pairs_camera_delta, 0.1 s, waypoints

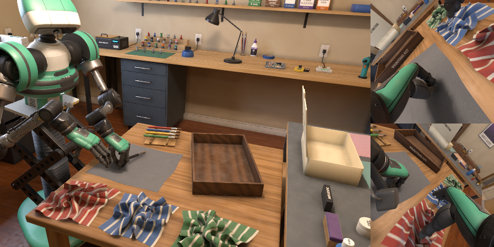R -329 131 1005, -4 90 43, 100 3 2, 96, tips 15 -12 123, 21 106 124, 4 106 125, -13 107 122, -28 104 102. L -273 174 1185, -4 91 41, -94 -17 29, 0, tips 15 -42 124, 23 -49 125, 7 -49 125, -10 -43 56, -22 -42 51. Base. Camera 1425, 4 -91 -42

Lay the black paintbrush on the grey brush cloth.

R: position x=+0 y=+1 z=+1 | L: position x=-2 y=+6 z=-11 rotation rx=-0.1 ry=+0.0 rz=+0.1 thumb thumb_x=+0 thumb_y=-13 thumb_z=-5 index index_x=-1 index_y=+6 index_z=-3 middle middle_x=-1 middle_y=+5 middle_z=-2 ring ring_x=+0 ring_y=+0 ring_z=+0 little little_x=+0 little_y=+0 little_z=+0 | base forward=+0 left=+1 turn_left=+0.0
